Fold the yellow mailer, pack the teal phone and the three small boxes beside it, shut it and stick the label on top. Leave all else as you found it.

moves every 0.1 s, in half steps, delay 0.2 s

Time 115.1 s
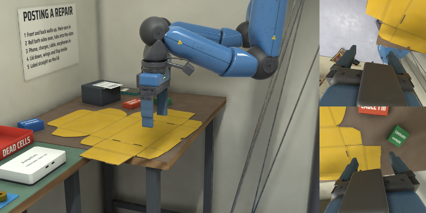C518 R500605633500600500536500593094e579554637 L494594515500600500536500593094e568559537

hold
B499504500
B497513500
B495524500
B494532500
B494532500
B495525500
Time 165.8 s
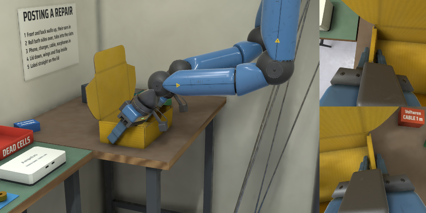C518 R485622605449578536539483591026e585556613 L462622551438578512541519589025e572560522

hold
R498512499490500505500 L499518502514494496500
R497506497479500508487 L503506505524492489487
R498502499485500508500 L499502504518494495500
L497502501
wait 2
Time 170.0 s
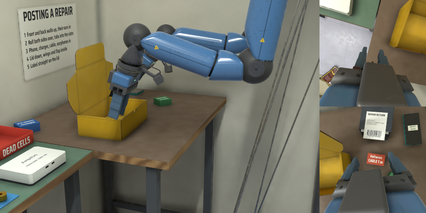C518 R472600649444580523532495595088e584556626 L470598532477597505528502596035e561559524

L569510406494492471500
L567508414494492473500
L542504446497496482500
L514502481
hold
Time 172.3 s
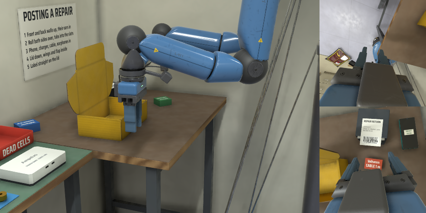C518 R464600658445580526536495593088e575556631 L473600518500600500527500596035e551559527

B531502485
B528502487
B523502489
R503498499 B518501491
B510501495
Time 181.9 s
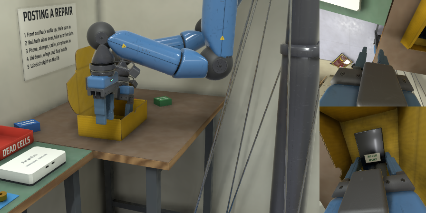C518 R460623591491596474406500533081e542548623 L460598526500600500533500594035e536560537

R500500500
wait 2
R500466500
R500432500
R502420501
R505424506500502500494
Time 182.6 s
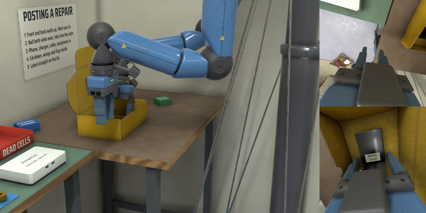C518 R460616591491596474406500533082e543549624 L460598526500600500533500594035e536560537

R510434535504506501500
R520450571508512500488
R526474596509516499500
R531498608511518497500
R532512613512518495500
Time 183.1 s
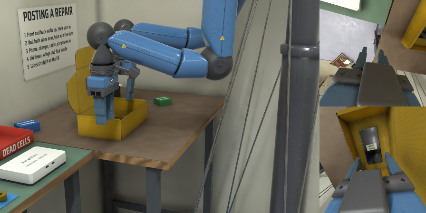C518 R463601602488597479408498539070e550552628 L460598526500600500533500594035e536560537

R527518613512518495500
R521520613513516493500
R517522614514516490500
R510522616516514484500
R504520608516512484500
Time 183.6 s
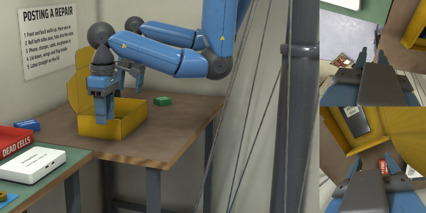C518 R471605636492599492416497555070e555554635 L460598526500600500533500594035e536560537

R501512565510508488500
R500504521
hold
R501498498
hold
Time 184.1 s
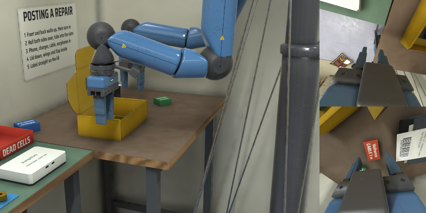C518 R472608651500600500420500560070e551552639 L460598526500600500533500594035e536560537

hold
R501532498500498500496
R503560497
R505560497
R503548499
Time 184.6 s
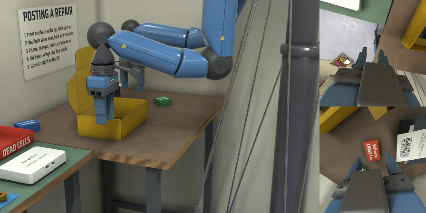C518 R472613651500600500419500559070e551553639 L460598526500600500533500594035e536560537

R500538500
R500530500499500502496
R500518500
R500506500500500500496
hold
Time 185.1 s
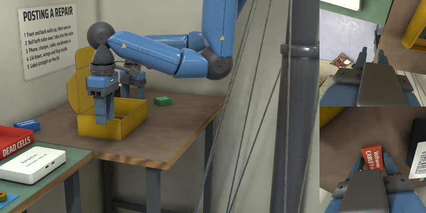C518 R472625650500600500419500559062e550552639 L460598526500600500533500594035e536560537

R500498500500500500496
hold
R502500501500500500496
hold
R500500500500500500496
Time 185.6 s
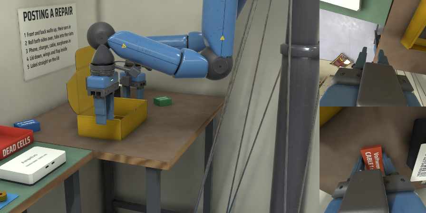C518 R472625651500600500419500559050e550552639 L460598526500600500533500594035e536560537

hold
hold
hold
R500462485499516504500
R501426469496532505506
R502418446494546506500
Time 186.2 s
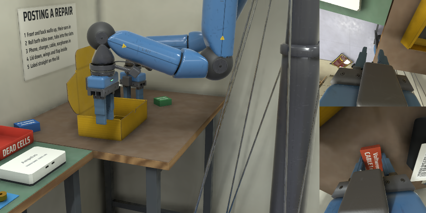C518 R472624650500600500420500560049e552553638 L460598526500600500533500594035e536560537

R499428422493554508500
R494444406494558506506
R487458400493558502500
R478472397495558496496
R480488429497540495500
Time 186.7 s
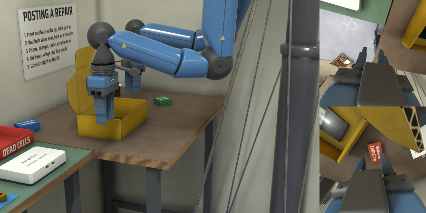C518 R471604628492600497462500593045e555554632 L460598526500600500533500594035e536560537

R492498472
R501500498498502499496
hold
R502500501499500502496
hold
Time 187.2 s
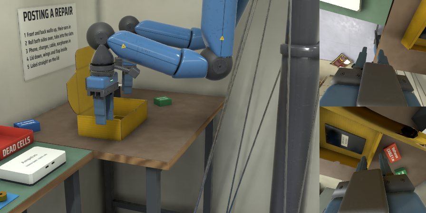C518 R468602619493600497479502598039e551553630 L460598526500600500533500594035e536560537

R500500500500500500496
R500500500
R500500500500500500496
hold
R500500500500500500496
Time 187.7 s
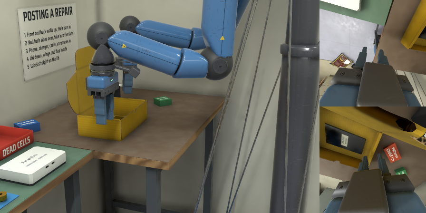C518 R468602619493600497479501598027e552553630 L460598526500600500533500594035e536560537

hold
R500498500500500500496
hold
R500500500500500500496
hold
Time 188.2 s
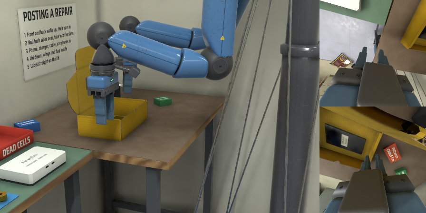C518 R468602619493600497479502598019e552553630 L460598526500600500533500594035e536560537

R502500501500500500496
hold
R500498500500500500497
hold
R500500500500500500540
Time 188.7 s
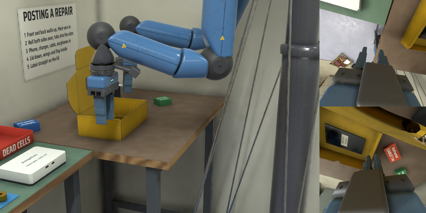C518 R469602619493600497479502598005e552553630 L460598526500600500533500594035e536560537

R506508529503484499540
R514516569504464495540
R517522591505454491540
R517526593507452492540
R511518564506466494540
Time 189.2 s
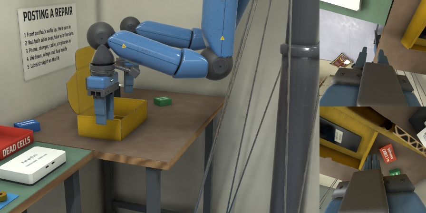C518 R470605629496600498462501593017e552553633 L460598526500600500533500594035e536560537

R505506525503486497529
R501500503
R501500498500500500500
hold
hold
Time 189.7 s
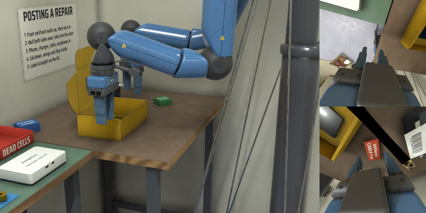C518 R472608640500600500444500583068e552553635 L460598526500600500533500594035e536560537

R500530500500500500496
R501560498
R503560499
R501548498
R501538498500500500496
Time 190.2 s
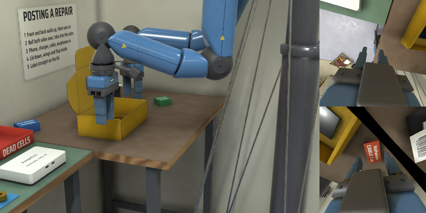C518 R472617639501600500444500583068e552553635 L460598526500600500533500594035e536560537

R500530500
R500518500499500502496
hold
R502500501500500500496
hold
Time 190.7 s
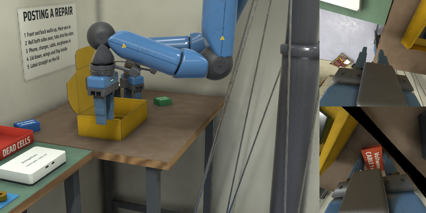C518 R472625639500600500444500583057e551553635 L460598526500600500533500594035e536560537

R500498500500500500496
hold
R500500500500500500496
hold
hold
hold
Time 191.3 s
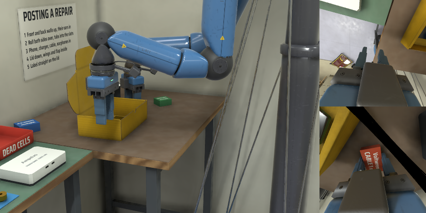C518 R472625639500600500444500583049e551553635 L460598526500600500533500594035e536560537

hold
R499464496499512504500
R498428487498526506500
R496418472498540508500
R491420455495548509500
R483438434494550506500
R476458417495548503500
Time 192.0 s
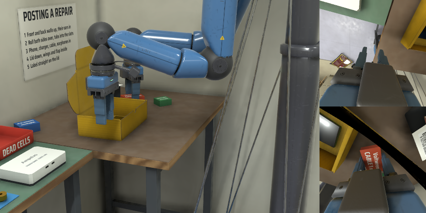C518 R471608633493600499470499595049e555554634 L460598526500600500533500594035e536560537

R472478408497544497500
R473492406498540493500
R475498404500538494500
R478498403500536494500
R479498401500536494500
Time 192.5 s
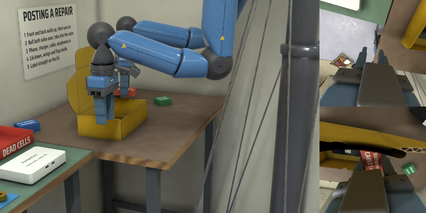C518 R465602611495600499507501600049e545550625 L460598526500600500533500594035e536560537

R480498410500534494500
R488500444499520496500
hold
hold
hold
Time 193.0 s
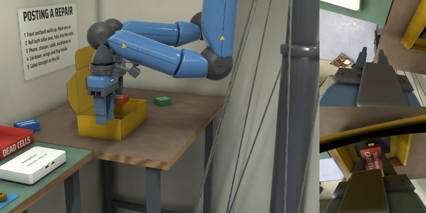C518 R460603590500600501533499594049e536543616 L460598526500600500533500594035e536560537

hold
hold
R498528499
R500558500
R500568500
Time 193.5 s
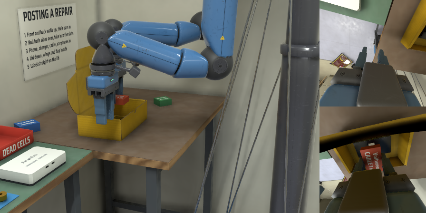C518 R460603591500600500533500594049e536543616 L460598526500600500533500594035e536560537

R500564500
R500550500
R502534501499500502513
R500516500
hold
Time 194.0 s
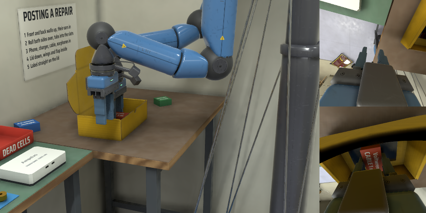C518 R460620591500600500533500595049e533541615 L460598526500600500533500594035e536560537

R500498500
hold
hold
R500466500
R500432500
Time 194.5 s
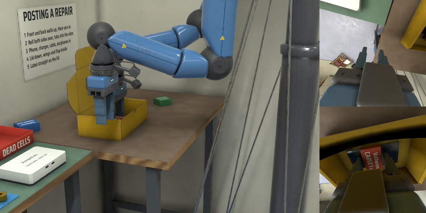C518 R460621591500600500533500594062e533541616 L460598526500600500533500594035e536560537

R505420506500496500500
R512424516500488500503
R529442549500472500500
R548466582500458500505
R559488598500456500500
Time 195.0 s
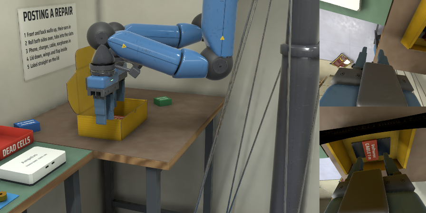C518 R463602595499600500522500598064e540546619 L460598526500600500533500594035e536560537

R561500601500460500500
R563508601503464499500
R561512601503466499500
R561514601503466499500
R561514601503468499500
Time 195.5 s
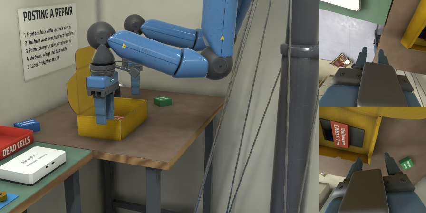C518 R481602625499600499482500598067e559556631 L460598526500600500533500594035e536560537

R563514601501468498500
R563514599501468498500
R561516599503470499500
R557514593503472499500
R536508558503482499500
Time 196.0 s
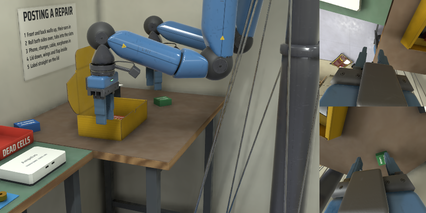C518 R496606650499600499456500590067e574559636 L460598526500600500533500594035e536560537

hold
R501500503
hold
R499506502500500500496
R505534504
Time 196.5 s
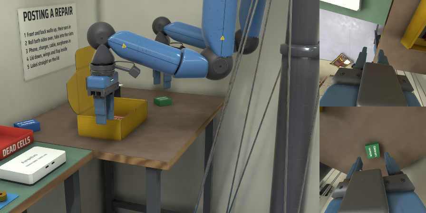C518 R500607657500600500449500586067e577559636 L460598526500600500533500594035e536560537

R509560505500498500500
R509562505
R503550503500498500496
R500540500
R500532500500500500496
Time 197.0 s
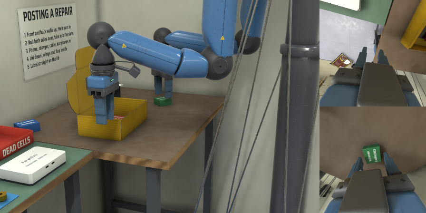C518 R502621658500600500448500585059e578559636 L460598526500600500533500594035e536560537

R500518500
R500506500502500501496
hold
R501498498500500500496
R500498500
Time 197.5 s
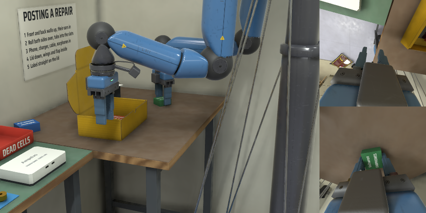C518 R502625658500600501448500585051e578559636 L460598526500600500533500594035e536560537

hold
hold
R500500500499500502496
hold
R501498498500500500500
hold
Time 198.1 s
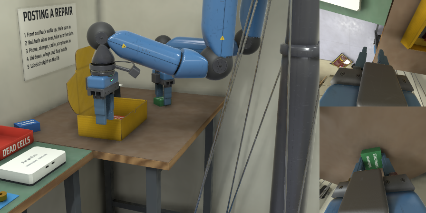C518 R502624658500600500448500585049e578559635 L460598526500600500533500594035e536560537

R499494497500498500500
R490462486499492502500
R480432471499482504500
R465428445498474506500
R452442424498470506500
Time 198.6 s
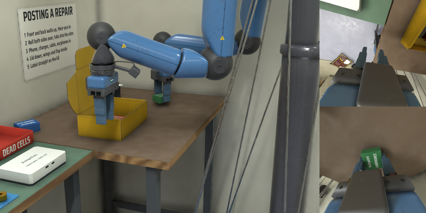C518 R500617655498600500442499582049e578559635 L460598526500600500533500594035e536560537

R443456413499468504500
R440466410497468501500
R438474409497468501500
R436480411500468500500
R436486409501468498500
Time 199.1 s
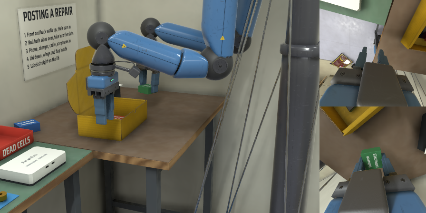C518 R484605632495600498421498561049e566558633 L460598526500600500533500594035e536560537

R437490407501470496500
R435494406503470497500
R439498414504472495500
R464498447503484497500
R489498482500496500500
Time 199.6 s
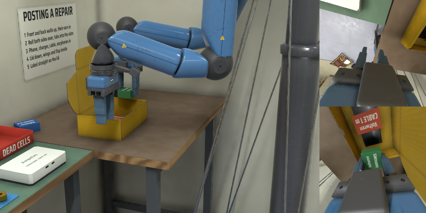C518 R465602605500600500406500534049e544549624 L460598526500600500533500594035e536560537

hold
hold
hold
hold
R500530500
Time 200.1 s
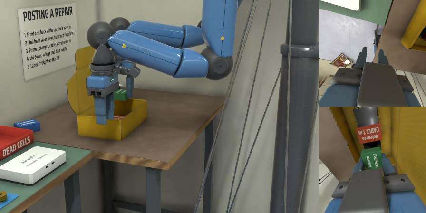C518 R465602604500600500406500533049e543548623 L460598526500600500533500594035e536560537

R500558500
R499566502
R499562502
R502548501
R500532500499500502513
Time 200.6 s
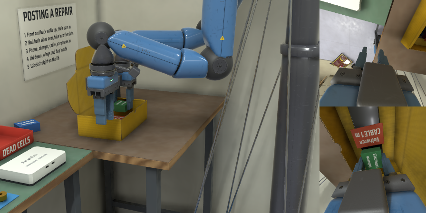C518 R465618604500600500406500533049e542548623 L460598526500600500533500594035e536560537

R500516500
R500504500
hold
hold
hold
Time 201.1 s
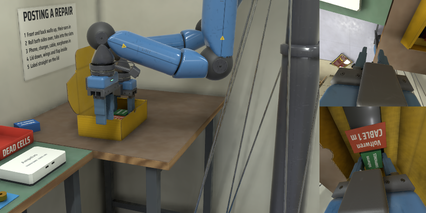C518 R465621604500600500406500533062e542548623 L460598526500600500533500594035e536560537

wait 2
R500468500 L457504516504508508513
R500436500 L414510534508518515526
R503426503 L399512542509520518500
R508428513501498498500 L399510542511520518531
R525438541 L401508542511520518500
